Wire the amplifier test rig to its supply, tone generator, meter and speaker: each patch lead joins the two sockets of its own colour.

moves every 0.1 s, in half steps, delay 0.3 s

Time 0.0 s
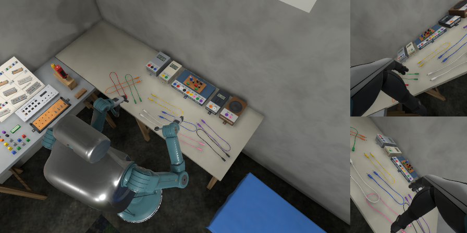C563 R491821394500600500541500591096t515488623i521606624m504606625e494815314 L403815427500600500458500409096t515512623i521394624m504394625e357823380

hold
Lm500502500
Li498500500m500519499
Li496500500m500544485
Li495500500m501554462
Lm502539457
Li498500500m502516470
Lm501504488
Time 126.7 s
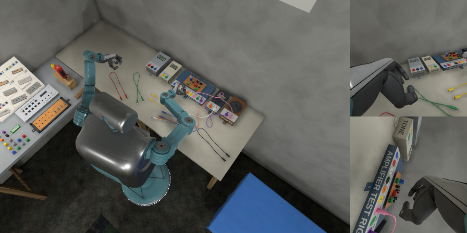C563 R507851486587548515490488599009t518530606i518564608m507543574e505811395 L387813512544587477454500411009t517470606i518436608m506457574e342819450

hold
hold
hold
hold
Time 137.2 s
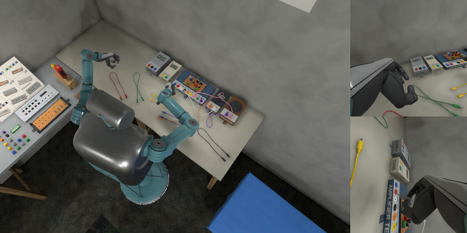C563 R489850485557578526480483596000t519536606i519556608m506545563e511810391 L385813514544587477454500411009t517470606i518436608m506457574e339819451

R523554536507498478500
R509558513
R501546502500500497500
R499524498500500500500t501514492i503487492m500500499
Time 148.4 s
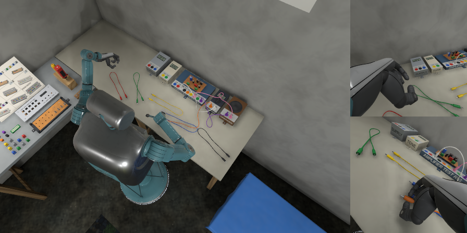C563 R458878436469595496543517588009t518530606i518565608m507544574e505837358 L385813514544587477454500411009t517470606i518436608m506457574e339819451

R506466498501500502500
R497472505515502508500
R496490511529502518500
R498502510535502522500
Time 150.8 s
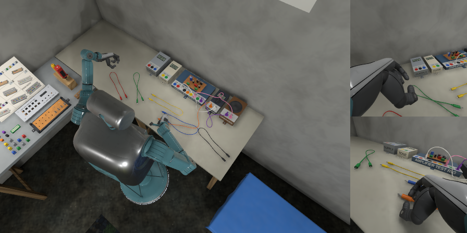C563 R458880434456587524549500587009t518530606i518564608m507544574e506838338 L385813514544587477454500411009t517470606i518436608m506457574e339819451

R496504493
R497508497
R499508498
hold
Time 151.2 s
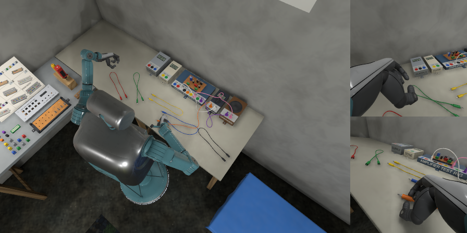C563 R457880431454587520538500592009t518530606i518564608m507544574e511836338 L385813514544587477454500411009t517470606i518436608m506457574e339819451

R500506500i500501500
Rm499500500
Rt500499501
hold
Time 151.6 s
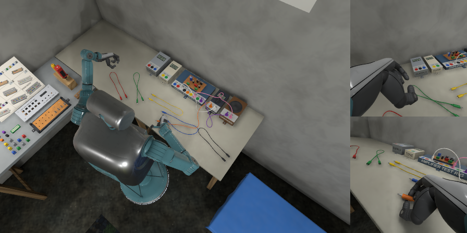C563 R457880431454586520538499592009t518530606i518564607m507544574e510836338 L385813514544587477454500411009t517470606i518436608m506457574e339819451

Rt499499501
Ri499501501
hold
Rt499504501i500496501
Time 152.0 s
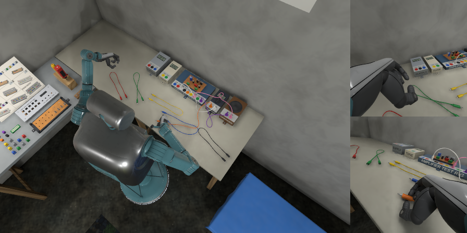C563 R457880431454586520538499592009t518530606i518564607m506544574e511836338 L385813514544587477454500411009t517470606i518436608m506457574e339819451

Rt500504501
Rt500504500i501495500
Rt500503500i501495500
Ri501495500
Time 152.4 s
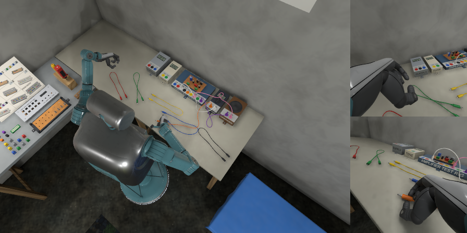C563 R457880431454586520538499592006t518532606i518562608m506543574e511836338 L385813514544587477454500411009t517470606i518436608m506457574e339819451

Ri499500500
Rt500499499i500499499
Rt500501498i500497498m501500497
R500504497
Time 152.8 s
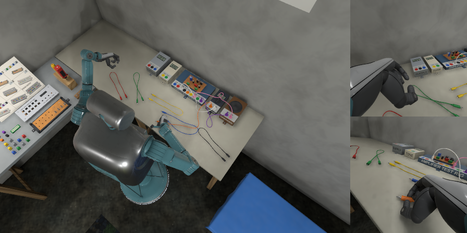C563 R457880431454586520538499592002t518534606i519558608m506543574e510836338 L385813514544587477454500411009t517470606i518436608m506457574e339819451

R500500497m500500497
R499494498t500502500i501497500m500500497
R500488500i500497500m500500497
R501482502t499501500i500498500m500500497
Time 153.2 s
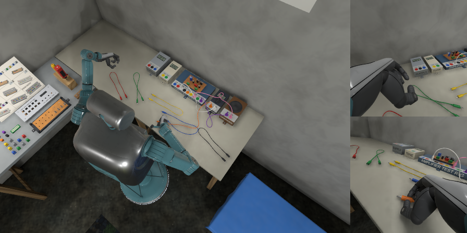C563 R457880431454587520538500592001t518534605i518558607m506543571e510836338 L385813514544587477454500411009t517470606i518436608m506457574e339819451

R501478502
R500472500t500501499
R500466500
R500472500e514490509
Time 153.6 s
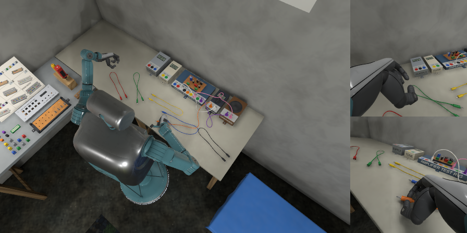C563 R457878431454587519538500592001t518534606i518557608m506544568e511835338 L385813514544587477454500411009t517470606i518436608m506457574e339819451

R500486500e509492508
Re503496503
R500500500
hold
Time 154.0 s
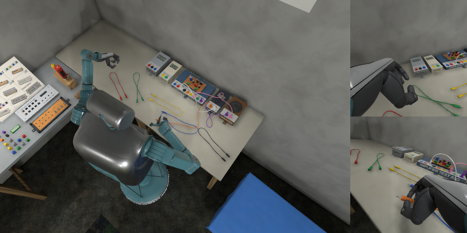C563 R457872431454587520538500592001t518534606i518557608m506544567e513834339 L385813514544587477454500411009t517470606i518436608m506457574e339819451

R505486506500498497500t500503498i501497498m500500501
R513460515500494494500t500506498i501494497m500501499
R528444532501490486500t500506497m500501498
R547444554502488477500t500507497i501493497m500500497
R561454569502484469500m500500497
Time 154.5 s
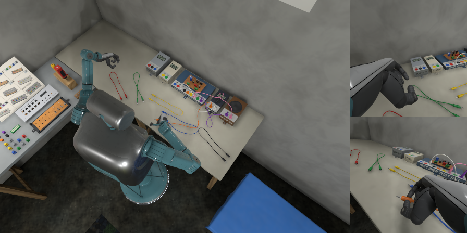C563 R457871431454587519538499592001t518534606i519557608m506543567e514833340 L385813514544587477454500411009t517470606i518436608m506457574e339819451

R562462574502482463500m500501498
R560468572504482459500t500508496i501493496
R558472569506482455500t501510495i502492496
R554474565506482452500t501511494i502490495m500500499
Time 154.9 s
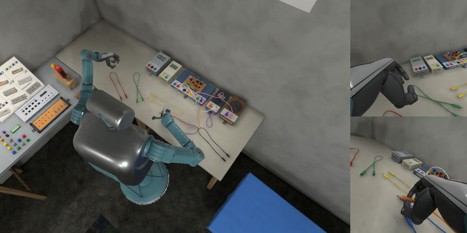C563 R466860441467593517529493595001t518535606i519556608m506544564e519828351 L385813514544587477454500411009t517470606i518436608m506457574e339819451

R551474562506484449500t501513493i502489494e506466556
R550476560506486447500t501514492i502488493
R548478559506488447500t501513493
R547480557506488447500t502514492
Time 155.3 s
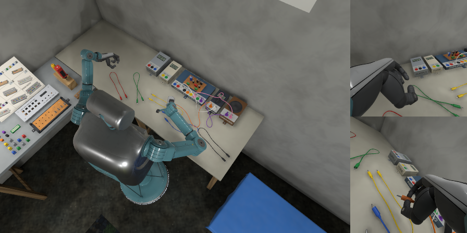C563 R481854457499598518510483598001t518535606i519556608m506545563e522819367 L385813514544587477454500411009t517470606i518436608m506457574e339819451

R549480556506490447500t502515491i503486492
R547480557506490447500
R548480559506492447500t500512494i502490494
R550480560506494447500t500509495i502492495e488478537
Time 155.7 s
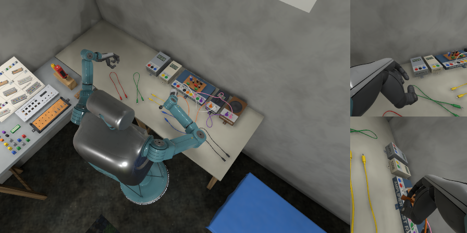C563 R492849468531592522495478597000t518535606i519556607m506545563e521815375 L385813514544587477454500411009t517470606i518436608m506457574e339819451

R554482562508496448500t500508496i501493496e485478537
R557494565508496451500t500509495i501492496
R555516563506496455500t501511494i502490495
R542544548505498466500t501513493i502489494
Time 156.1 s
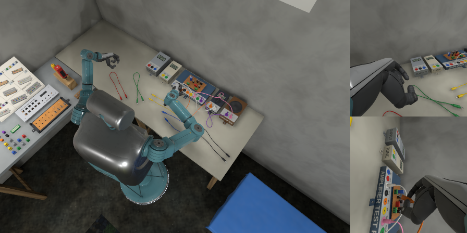C563 R505844483566570529479479596000t518535606i519556608m506545562e518810385 L385813514544587477454500411009t517470606i518436608m506457574e339819451

R521570524501500483500t501514492i502488492
R505578503t501516491i502486491
R500568497
R499546498t501512493i500490494
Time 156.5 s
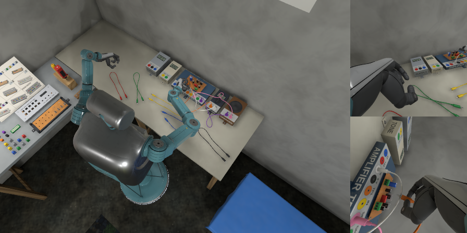C563 R515846494581548532473483595000t518535606i520556608m506545562e513810390 L385813514544587477454500411009t517470606i518436608m506457574e339819451

Rt501507496i501492496
Rt501508496
Rt501510495i502491495
Rt500507496i501493496
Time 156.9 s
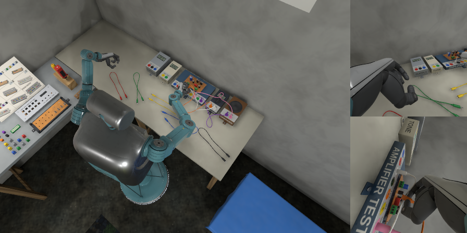C563 R516860494582547532473483595000t518535606i519556608m506545562e506816391 L385813514544587477454500411009t517470606i518436608m506457574e339819451

R500502500
R502506499500498500500
R506514495498498504500
R504516489497498505500e512498495
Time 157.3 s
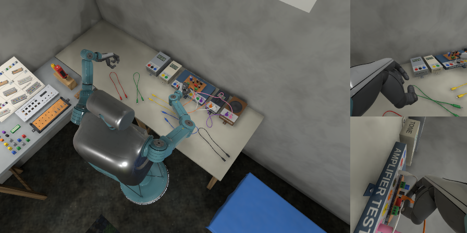C563 R516860494582547532473483595000t518535606i519556608m506545562e506816391 L385813514544587477454500411009t517470606i518436608m506457574e339819451

R495510486t501509496i502491496
R491504487t501511495i502490495
R492502491t501512494i502489494
Rt501514492i502487492
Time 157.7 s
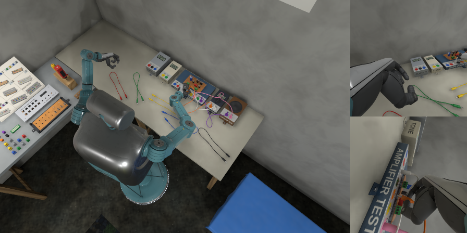C563 R516862493580550533472484595001t518535606i519556608m506545562e508816390 L385813514544587477454500411009t517470606i518436608m506457574e339819451

Rt501516491i502486491
Rt502516491i502485491
hold
Rt502516491
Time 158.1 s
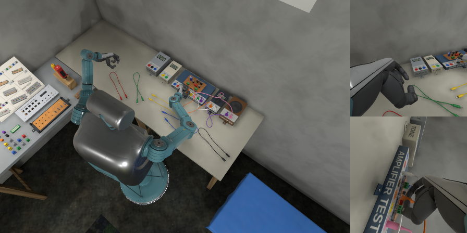C563 R515863491580550533472484595000t518535606i520555608m506545562e509816389 L385813514544587477454500411009t517470606i518436608m506457574e339819451

hold
R499502498
R499504498
R499508498
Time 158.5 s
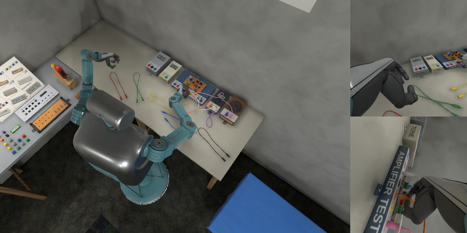C563 R515863491580550533472484595000t518535606i519555608m506545562e509816389 L385813514544587477454500411009t517470606i518436608m506457574e339819451

R499512498
R499512498
hold
R500506500
